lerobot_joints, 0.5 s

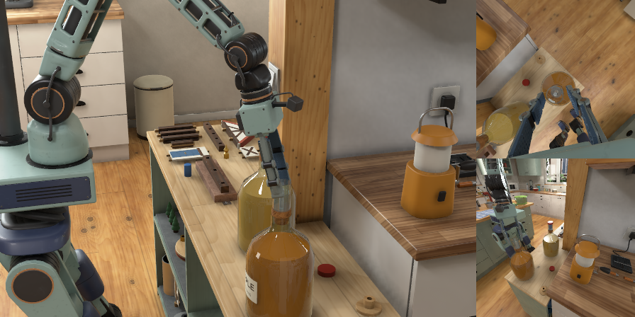R joints 14 21 -23 109 16 37 -16, 468 -283 325, 23 -13 -96, -51 -86 0, 54. Torso joints 406. Base. Camera 38 -1557 946, 24 89 -39, 97 -26 0
{"j1.pos": 14.1, "j2.pos": 21.1, "j3.pos": -23.1, "j4.pos": 109.1, "j5.pos": 15.7, "j6.pos": 37.0, "j7.pos": -15.6, "grip.pos": 39, "t1.pos": 405.8, "forward.pos": 0.0, "left.pos": 0.0, "turn_left.pos": 0.0}

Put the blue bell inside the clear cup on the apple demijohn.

{"j1.pos": 10.8, "j2.pos": 16.7, "j3.pos": -24.7, "j4.pos": 108.0, "j5.pos": 11.8, "j6.pos": 42.0, "j7.pos": -10.9, "grip.pos": 39, "t1.pos": 405.7, "forward.pos": 0.0, "left.pos": 0.0, "turn_left.pos": 0.0}
